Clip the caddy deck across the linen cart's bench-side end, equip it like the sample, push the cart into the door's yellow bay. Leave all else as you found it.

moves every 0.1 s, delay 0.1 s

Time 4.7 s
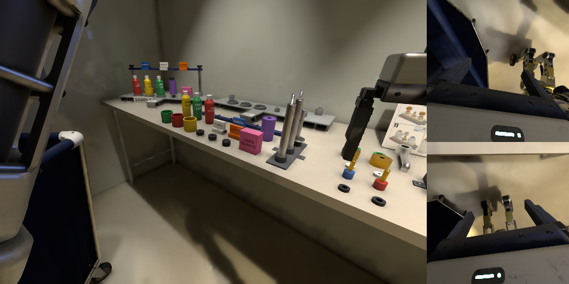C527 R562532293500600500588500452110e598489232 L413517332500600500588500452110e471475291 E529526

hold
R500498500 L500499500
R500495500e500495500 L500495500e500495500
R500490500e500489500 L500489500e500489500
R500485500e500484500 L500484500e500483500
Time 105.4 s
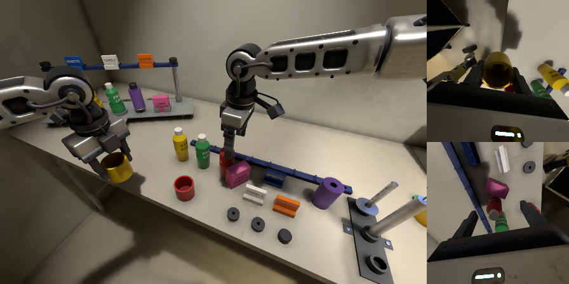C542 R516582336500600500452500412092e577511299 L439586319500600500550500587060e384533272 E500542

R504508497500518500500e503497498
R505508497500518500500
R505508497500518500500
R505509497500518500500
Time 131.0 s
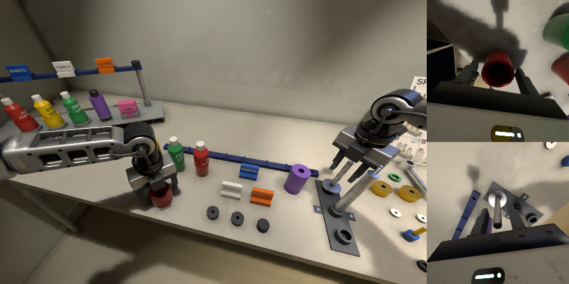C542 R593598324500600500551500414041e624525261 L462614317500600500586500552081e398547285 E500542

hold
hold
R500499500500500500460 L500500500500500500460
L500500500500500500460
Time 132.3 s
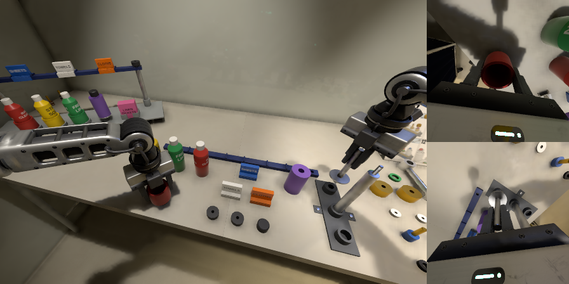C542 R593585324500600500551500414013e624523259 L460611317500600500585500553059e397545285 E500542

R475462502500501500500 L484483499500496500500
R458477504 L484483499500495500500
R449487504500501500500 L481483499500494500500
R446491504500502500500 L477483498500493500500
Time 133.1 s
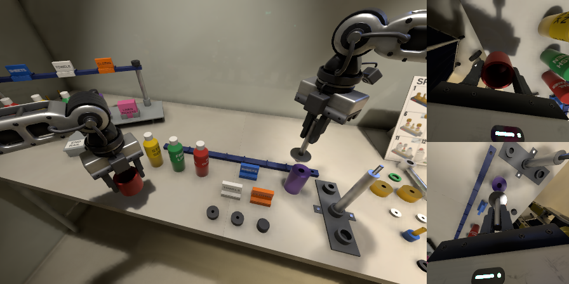C543 R555567326501600500548499413013e610509277 L443595315500600500574500568059e385538274 E500542

R446492504500501501500e464489526 L476483498500492501500
R445492504500501501500e461490524 L476483498500492500500
R445492504501502500500e458491522 L477482498500493500500
R446492504501502500500e455492520 L477483498499493500500
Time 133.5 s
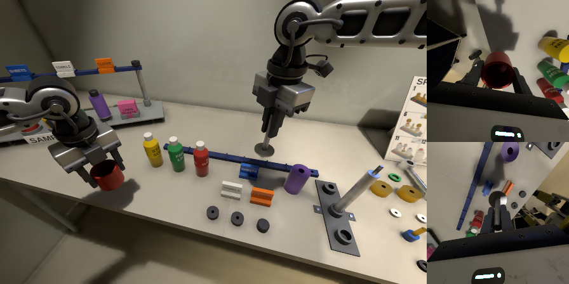C542 R531564328501600499546499411013e594504289 L433587314500600500565499576059e380534266 E500542

R446491504e454493517 L478483498499493500500
R446492505500501501500e453496514 L479484499500493500500
R446492504500502500500e451498511 L480485499500494500500
R447493504e450499507 L481486499500494500500
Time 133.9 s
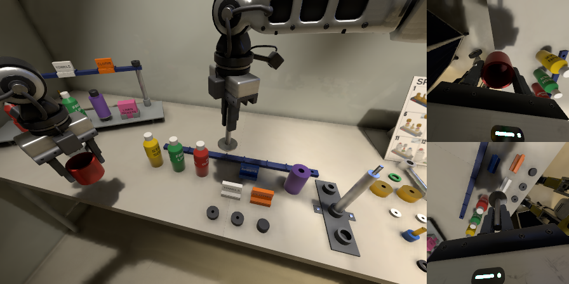C542 R507560330500600499544499410013e573501296 L423580314500600500557500582059e377532260 E500542

R451494503501501500500 L485489499500495501500
R458496503501501501500 L490492499500497501500
R475502502 L493494499500498500500
R491508501 L494495499500498500500
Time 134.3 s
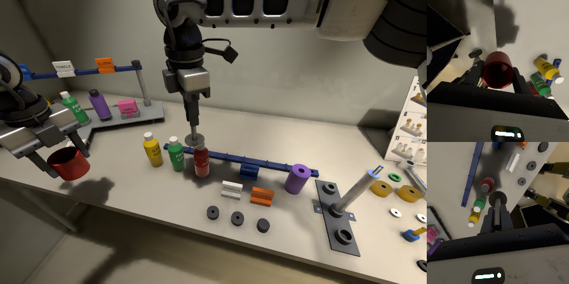C542 R488558331501600500543500410013e552502299 L418576313500600500552500585059e375531256 E500542

R499506501 L497497500
L499499500
hold
hold
hold
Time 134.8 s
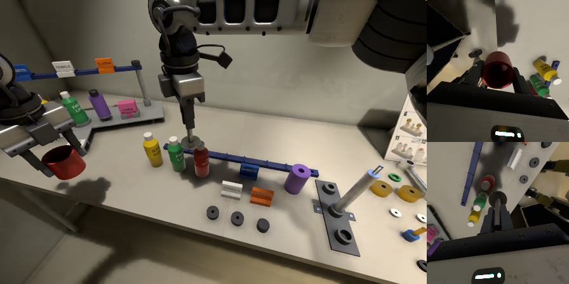C542 R486561332500600500543500410013e550503299 L416575313500600500550500586059e375530255 E500542

R500500500 B500500503
B500500508
B500500514
B500500520
B500500526
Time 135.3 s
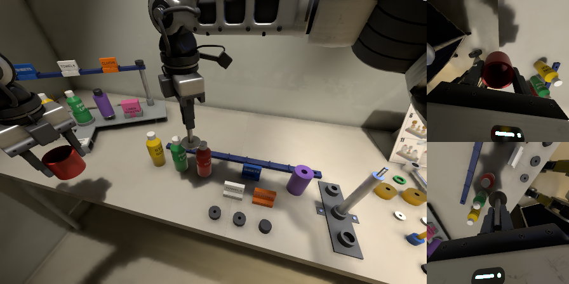C543 R486561332500600500543500410013e550503299 L416575313500600500550500586059e375530255 E500542

B500500532
B500500537
R499499500 L499500499 B500500542
B500500547
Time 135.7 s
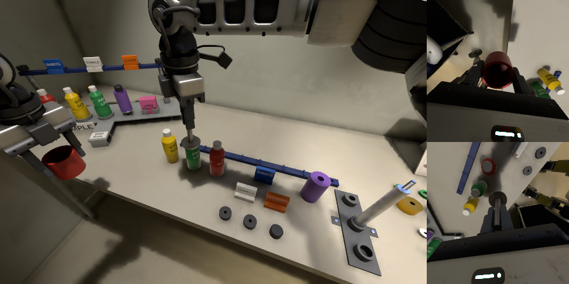C543 R486561332500600500543500410013e550503299 L416575313500600500550500586059e375530255 E500542

B500500552
L500500500500499500500 B500500557
B500500561
B500500564
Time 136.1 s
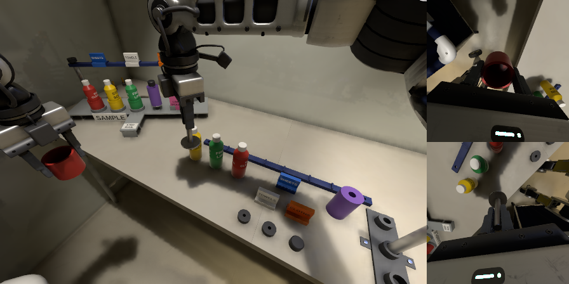C543 R486561332500600500543500410013e550503299 L416575313500600500550500587059e375530254 E500542

B500500568
B500500572
R499499499 L499499499 B500500575
B500500577
